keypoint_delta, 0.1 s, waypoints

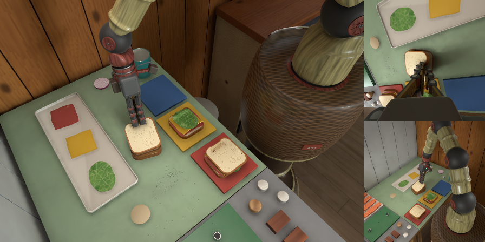R -145 671 500, 9 97 -23, -39 25 89, 1. Base. Camera 759, 0 80 59, 100 0 0

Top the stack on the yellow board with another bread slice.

R517442480499500503503498495 B500499501
